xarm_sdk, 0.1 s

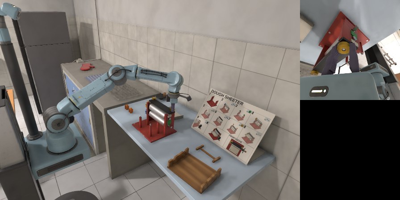R 677 -237 188, 0 -1 -100, -58 -82 1, 27. Base. Camera -29 -1004 752, 51 74 -44, 82 -57 1
arm.set_servo_cartesian([676.5, -236.6, 188.0, 179.6, 0.0, -35.4])
arm.set_gripper_position(315)
base.move(0.0, 0.0, 0.0)

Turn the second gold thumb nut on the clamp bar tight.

arm.set_servo_cartesian([676.1, -235.7, 190.0, 179.5, -0.4, -38.2])
arm.set_gripper_position(0)
base.move(-0.1, 0.0, 0.0)
